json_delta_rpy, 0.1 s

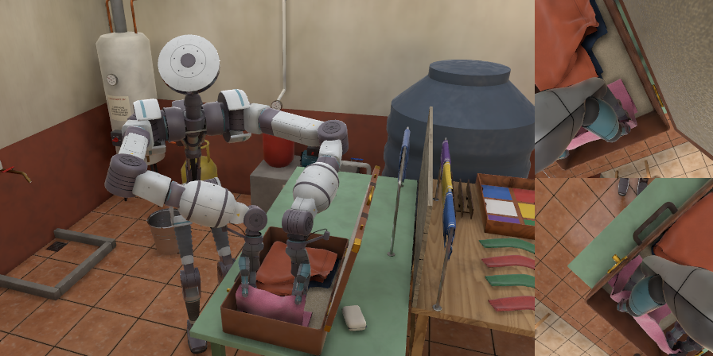R 773 -5 123, 77 -36 -53, -48 22 -85, 0, tips 21 48 154, 27 69 156, 5 61 155. L 884 141 133, 73 -44 -52, 44 -27 85, 0, tips 21 -46 153, 31 -61 155, 5 -60 154. Base. Camera 1891 -311 1114, -85 30 -44, 34 94 -2

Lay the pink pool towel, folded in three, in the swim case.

{"right": {"position": {"x": 3.5, "y": -3.0, "z": -4.2}, "rotation": {"roll": 0.3, "pitch": 0.2, "yaw": 0.0}}, "left": {"position": {"x": 3.5, "y": -3.2, "z": -4.6}, "rotation": {"roll": 0.1, "pitch": 0.5, "yaw": 0.0}}}
